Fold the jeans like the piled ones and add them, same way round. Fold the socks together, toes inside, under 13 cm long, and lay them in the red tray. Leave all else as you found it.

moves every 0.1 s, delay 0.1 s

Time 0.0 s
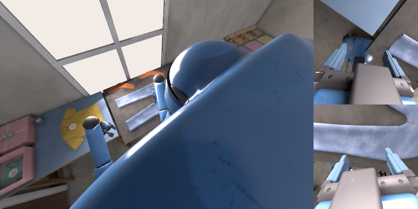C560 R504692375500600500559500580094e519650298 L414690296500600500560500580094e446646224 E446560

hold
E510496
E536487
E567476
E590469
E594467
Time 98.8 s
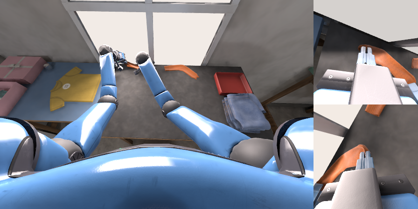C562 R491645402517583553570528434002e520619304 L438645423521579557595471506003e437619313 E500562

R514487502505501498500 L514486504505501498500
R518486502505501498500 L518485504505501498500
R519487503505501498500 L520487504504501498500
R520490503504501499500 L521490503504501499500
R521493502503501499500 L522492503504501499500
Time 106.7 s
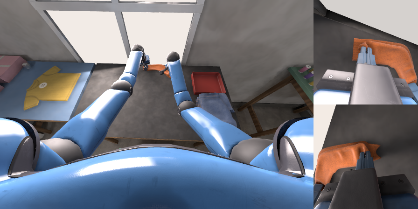C562 R531660403510594533565519426002e541624307 L479660425514591538598481508003e458603324 E500562

hold
hold
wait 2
L501500501
hold
hold
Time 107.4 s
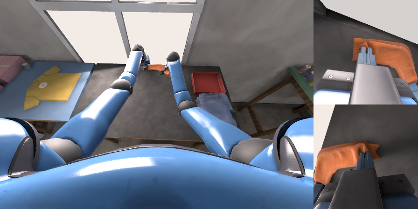C562 R531660403510594533565518426002e541624308 L479660425514592537598481508003e459602325 E500562

hold
R501499498497500497513 L498499500500500505512
R503499497493500494524 L496499500500500509522
R504499496492500494500 L495500499499500510500
R504500495493500494535 L494501499499500509532
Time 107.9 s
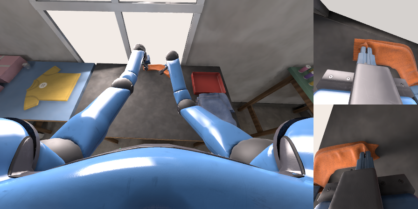C562 R532660402515595528566512426002e540622310 L478660426508593537599488508003e460600325 E500562

R503500495495500495500 L495500499499500507500
R504500496497500497534 L495499499500500505525
R504500495498500498500 L494499499500500503500
R504500495499500499515 L494501499500500501509
R504500496 L494500500
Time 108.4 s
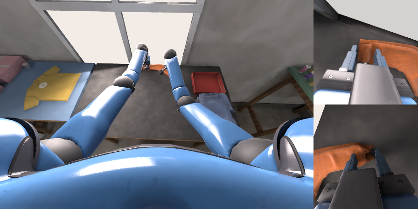C562 R534660399522596520566500425048e539619312 L475660425497593536600500508045e462598326 E500562

R504500496 L495500499
R502501497502500502500 L498501499500500498500
R501502499503500503500 L500502500500500496500
R500503500503500503500 L500502500500500495500
R499501500503500503500 L499502500500500496500
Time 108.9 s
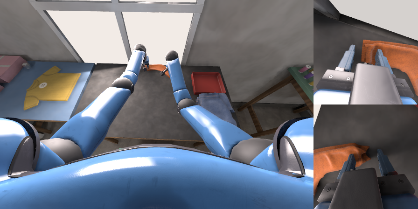C562 R535661398520596522566503425057e540623309 L473661425500593536600497508054e460600325 E500562

R500501500502500502500 L499502500501500497500
R500501500
R500501500501500500500 L500501499
hold
hold
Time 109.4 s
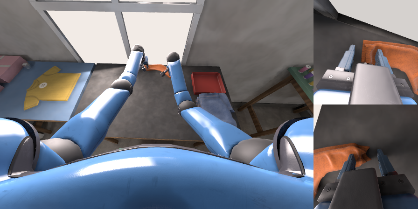C562 R535662398517595525566508425057e541624307 L473661425505593537599492508054e459602325 E500562

R499501501500500500494 L502501500499500499495
R498501502500500501488 L503501500499500499489
R497501503 L504501500500500499500
R498500503501500501492 L504501500500500498484
R498500503502500501500 L505502500
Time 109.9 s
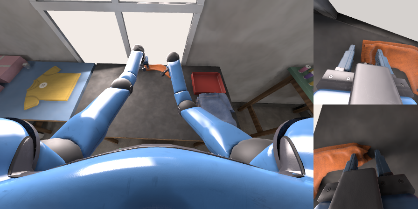C562 R534662399517595525566508425046e541624308 L474661425505593537599492508055e459601325 E500562

R498500503502500501494 L505501500500500498489
R498500503501500501500 L505501500500500498500
R498500502501500501494 L504501501500500498495
R498500503502500502500 L504501501500500497500
R498500503502500502492 L504501501501500497490
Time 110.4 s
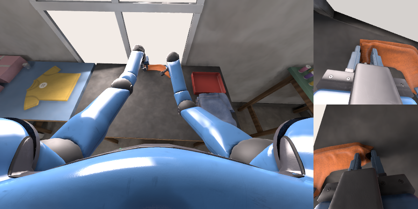C562 R533662400515595528566511426028e541624308 L476661425508593536599489508029e459601325 E500562

R498501503502500502500 L504501501501500497490
R498501502502500502495 L503501500500500496497
R498500502503500503500 L503501500500500496500
R498500503504500503492 L504501501500500495491
R498500503504500503492 L505501501501500495490
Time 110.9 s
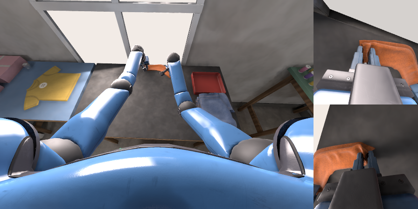C562 R532662401511594532565518426015e542625307 L477661425513592537598483508019e458602325 E500562

R498501503503500503500 L505502501501500495492
L502501500500500497495
hold
hold
R500499500 L499500498
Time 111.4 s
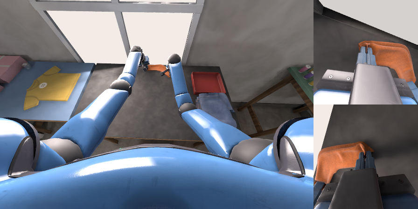C562 R531662402507593536565523427006e542627305 L479661426519591538597476508005e457603325 E500562

R500497499500499500500 L499498496500499500500
R500496497500498500500 L498497494500498500490
R500496495500497500500 L497496491500497501500
R499497493500496500500 L496497486500496501500
R499499492500495500500 L495498483500495500500
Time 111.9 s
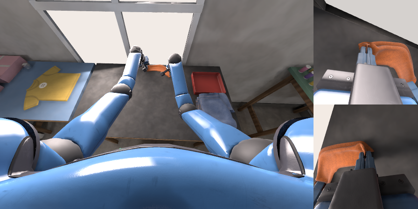C562 R531660401506593536567523429006e542627304 L478660423518591538597477510004e457608321 E500562

R499500491500495500500 L495499481500495500500
R498499490500494500500 L495500479500494500500
R498500489500493500500 L495500477500493500500
R498500488500493500500 L494500475500493500500
R498500487500493500500 L494500473500493500500
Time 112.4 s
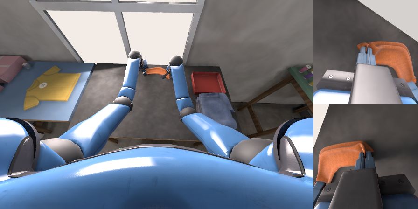C562 R530660396502593537574523437006e543631300 L475660412513591540595477521004e456622310 E500562

R497499488500492500500 L495500472500492500500
R497500488500492500500 L495500473499492500500
R497500488500492500500 L495500473499492500500
R497500488500493500500 L495500473500492500500
R497500488500493500500 L495501474500493500500
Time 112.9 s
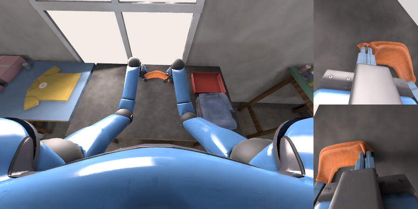C562 R529660389497593537583523449006e545635295 L472660397508591541591477535004e455633298 E500562

R497500489500493500500 L495500476499494500500
R497500490499494500500 L496500478499494500500
R497499492499494500500 L498501480500494500500
R497500493500495500500 L498500483500495500500
R498500494500496500495 L498500486500496500500
